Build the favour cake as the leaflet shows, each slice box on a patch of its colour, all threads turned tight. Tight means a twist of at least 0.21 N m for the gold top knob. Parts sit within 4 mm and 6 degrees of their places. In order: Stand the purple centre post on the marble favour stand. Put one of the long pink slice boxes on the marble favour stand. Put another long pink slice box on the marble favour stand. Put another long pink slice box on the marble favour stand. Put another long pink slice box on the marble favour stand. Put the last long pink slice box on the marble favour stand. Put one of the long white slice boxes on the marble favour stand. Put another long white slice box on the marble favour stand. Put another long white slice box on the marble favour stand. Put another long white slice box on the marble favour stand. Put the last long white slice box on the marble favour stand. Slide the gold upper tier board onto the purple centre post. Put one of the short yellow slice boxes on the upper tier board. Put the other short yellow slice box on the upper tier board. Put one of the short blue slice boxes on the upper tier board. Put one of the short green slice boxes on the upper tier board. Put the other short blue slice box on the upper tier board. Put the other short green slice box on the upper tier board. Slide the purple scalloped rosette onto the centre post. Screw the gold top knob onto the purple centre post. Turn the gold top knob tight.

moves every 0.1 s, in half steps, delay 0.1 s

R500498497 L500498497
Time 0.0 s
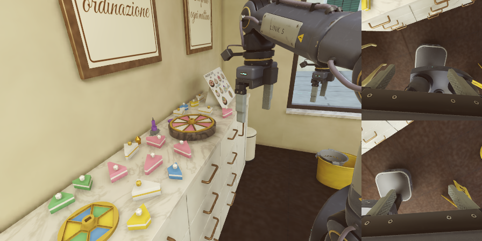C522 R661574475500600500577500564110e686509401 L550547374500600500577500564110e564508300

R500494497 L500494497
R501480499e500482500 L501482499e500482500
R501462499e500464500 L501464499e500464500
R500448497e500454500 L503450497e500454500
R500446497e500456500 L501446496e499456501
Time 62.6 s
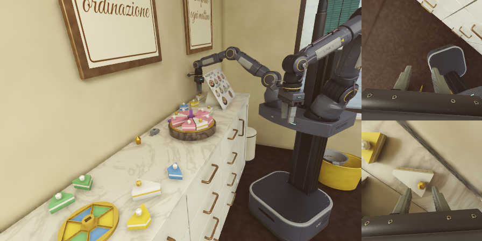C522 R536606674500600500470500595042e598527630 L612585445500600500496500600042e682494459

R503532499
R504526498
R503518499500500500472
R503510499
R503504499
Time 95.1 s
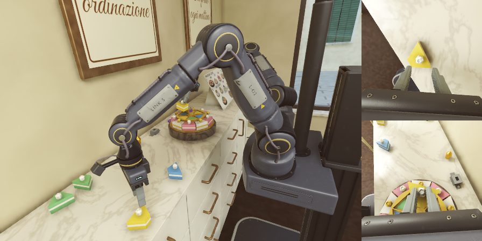C522 R499577513457574449421497561018e602521546 L463605364500600500449500586042e527501375

hold
hold
hold
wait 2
R503498503 L503498503
hold
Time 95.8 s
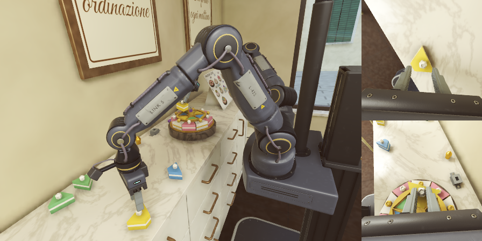C522 R499577513457574449421497561018e602521546 L463605361499600499447500585042e526502375

hold
hold
R500520500 L500506500
R500542500501500502500 L501516502
R500552500 L501522502502500499500
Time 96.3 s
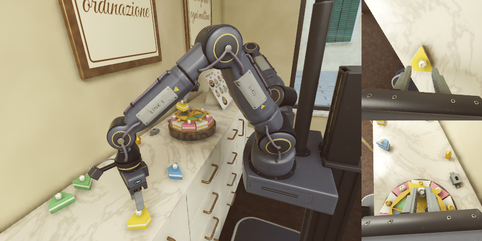C522 R499578514457574449421497561018e602522547 L463606362499600499447500585042e526502375

R503548501 L502524499
R504534500 L502526499
R507518501501500497500 L501524502
R502508499505500491500 L500518500
R497506497509500485500 L502514499
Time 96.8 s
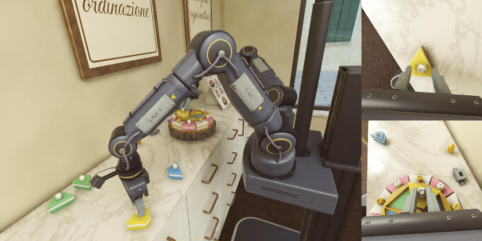C522 R499588514457575449421496561018e601526549 L462612362500600500447500585042e522504375

R496504495510500487500 L502510499
R499502498506500493516 L502506499500500500471
R502502499 L502502499
L503502501
hold
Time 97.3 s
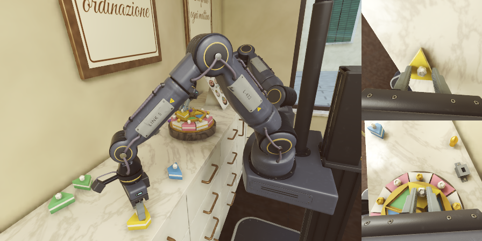C522 R499590513464581453421500561026e596523546 L462615362500600500447500585042e521506375

hold
hold
hold
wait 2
R507478501 L506482510500506500500
R519458503503504497500 L514466529500512500500
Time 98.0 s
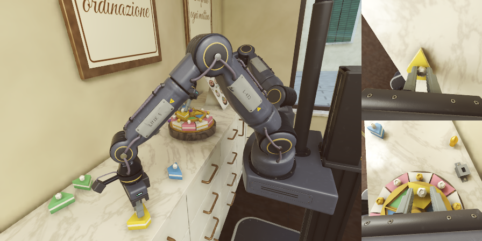C522 R499590513463581453421499561034e596524546 L462616362500600500447500585018e521506375

R562456514511518491500 L526458563500522500500
R606470521519532483508 L536460593501532502500
R637486528522542476500 L543460614501540502500
R646500529521544472500 L545462620503544501500
R647508531520544470500 L543466621503544501500
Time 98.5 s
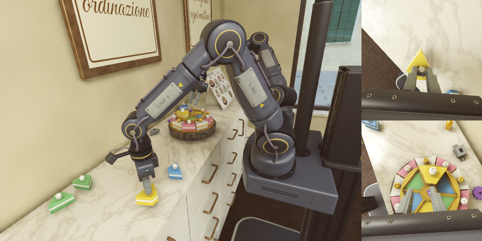C522 R517582517465589470434499575034e613506535 L469606380499600500468499595018e531498378

R650510529518544469500 L544466623503544501500
R651510526515544468500 L546464622503544501500
R651508526514544466500 L547466625502544499500
R635506523510538468500 L546468622502544499500
R615504518506532472500 L545468624503544501500
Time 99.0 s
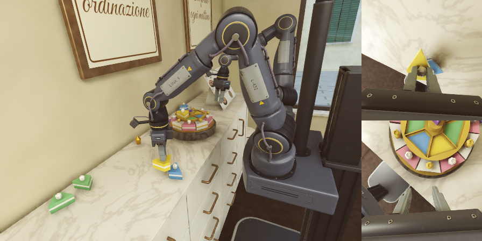C522 R555584524484599495469499595042e632492509 L480598412498600502507498600018e538494381

R583504513502524480500 L545468624504544500500
R557502507501516487500 L547468625504544500500
R529500503501508491500 L547468625504546500500
L548468621502544499500
L546468622502544499500
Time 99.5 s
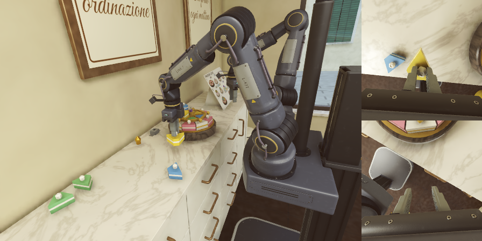C522 R574585528499600500488500599042e637489498 L492590444500600505545496589018e538493390

L546468624504544500500
R502498499 L546468624504544500500
L548468623504546498500
L548470621502544499500
L546468624504544498500
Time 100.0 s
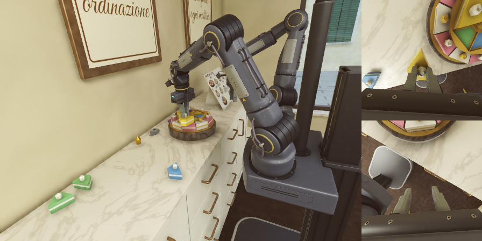C522 R574585528500600500488500599042e637489498 L503582476503600507576494564018e534496406

L546468622504544498500
L545470620504544498500
L548476621502544499500
L546484617502542499500
L540500603504538498500
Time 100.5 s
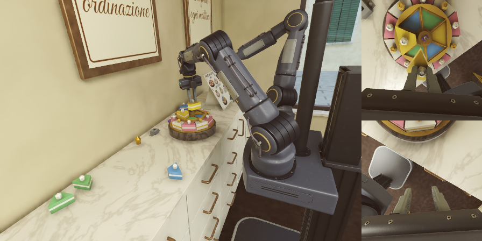C522 R574585528500600500488500599042e637489498 L515574508507600506595492529018e533506430

L532514582504532500500
L521522556503522501500
L513520531502512499500
L505512513
hold
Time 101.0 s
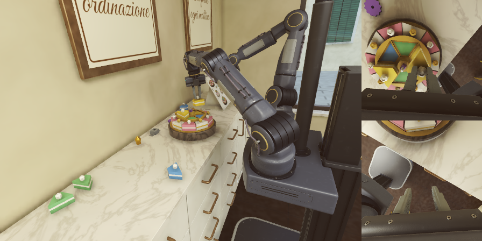C522 R574585528500600500487500599042e637489498 L523577528509599505599491505018e536520448

L501500497
hold
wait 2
L500498496
R500498496 L500498494
hold
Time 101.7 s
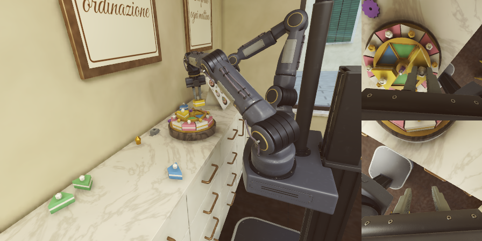C522 R574585528500600500488500599042e637489498 L523578529509599506599490504018e536521449

hold
hold
L501520497501500502500
L499542498
L498552496
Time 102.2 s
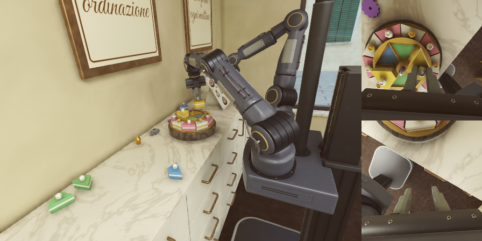C522 R574585528500600500487500599042e637489498 L523581528509599506600491504018e536520448

L498546496
L498532496501500502500
L498518494499500503500
L501508497495500509500
L506504500491500515500
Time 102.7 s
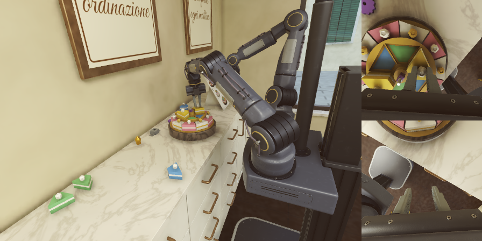C522 R574585528500600500487500599042e637489498 L522590528507600505600493504018e535522449

R501500497 L507504501493500514500
L504502500497500508516
L501502497
hold
hold
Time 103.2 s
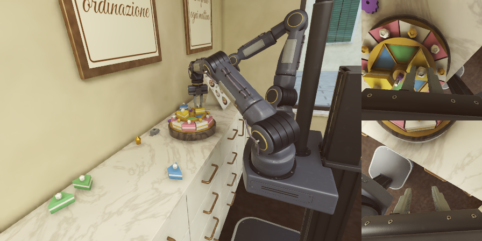C522 R574585528500600500487500599042e637489498 L523591529499600501600501504031e539523452

hold
hold
R490500480501500502500 L500476494500498500500
R473502461 L491456484500494500500
R454508435499500503500 L470446454500476500500
R436514414500500504500 L446452421500456500508
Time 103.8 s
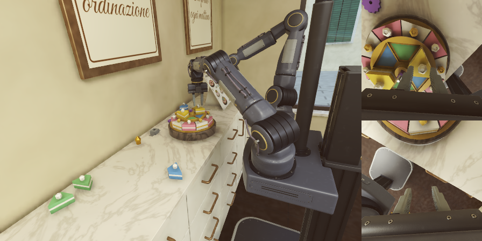C522 R572586524499600500488500599042e637489499 L522587528499600501600501506034e539521451

R423516397500500504500 L427460396500442500500
R418516391500500504500e430530598 L421468387500438500500
R418518391498500505500e403538596 L420472384499436498500
R419518393499500507500e385538573 L421474387499436498500
R419518393499500507500 L421474387500436500500
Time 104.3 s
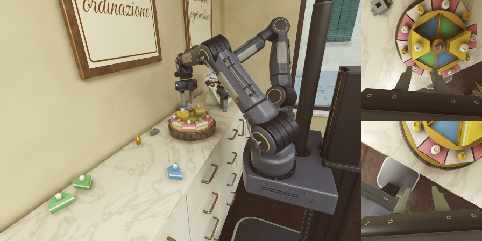C522 R553590500496600500487500599042e622496520 L504578503499600501585500552042e533507431

R418518389 L420472384500434500500
R418518391500502504500 L420472384500436500500
R419518393500502506500 L423472387497438499500
R419518393499500507500e381536458 L423472387498436501500
R421516396499500507500e390538448 L425474392500438500500
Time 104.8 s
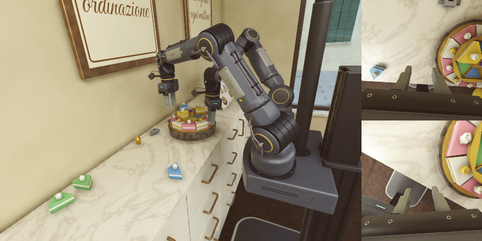C522 R531595472492600500488499599042e588504521 L483571474500600500543500590042e531500413

R421516396499500507500e398538436 L432476403500444500500
R418518395499500507500e406538424 L442480418500454500500
R417518393e414544416 L460486441498466501500
R418516395499500507500e423546413 L475490460498478501500
R420516399e433548411 L491494482500490500500
